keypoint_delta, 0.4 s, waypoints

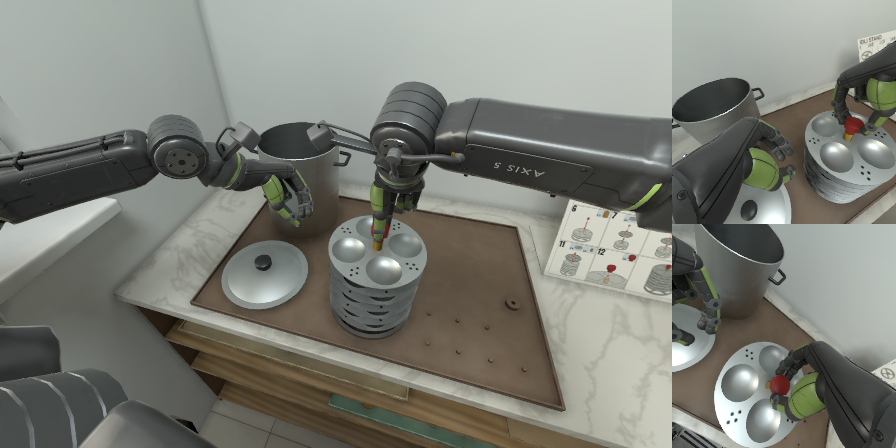R 78 336 353, -5 98 -18, 25 18 95, 25, tips 16 27 124, 24 66 125, 6 67 125, -10 41 58, -22 41 52. L -65 342 391, 45 87 -20, -40 0 -92, 12, tips 15 -33 125, 24 -60 125, 6 -60 125, -10 -40 66, -22 -39 59. Base. Camera 1440, 0 68 73, 100 0 0

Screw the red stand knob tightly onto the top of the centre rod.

R516500487459504555491497493t499519494i498489497m500490497r500502498l500501499 L501500500497500496501500504t500500500i500500500r500500499l500500500 B500500500
